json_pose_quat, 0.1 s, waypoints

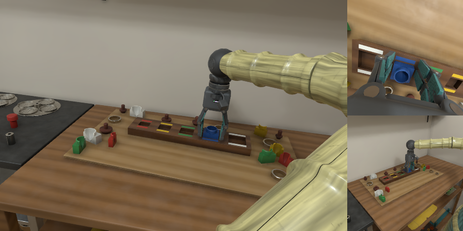R 774 -337 70, 0 1 -100, 4 100 1, 60. Base. Camera 15 -314 461, 90 13 -42, 18 -98 7
{"arm": {"position": [0.774, -0.337, 0.070], "rotation": [0.001, 0.020, 1.000, 0.004], "gripper": 0.060}, "base": [0.000, 0.000, 0.000]}

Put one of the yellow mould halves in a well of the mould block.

{"arm": {"position": [0.774, -0.351, 0.109], "rotation": [0.001, 0.020, 1.000, 0.003], "gripper": 0.055}}
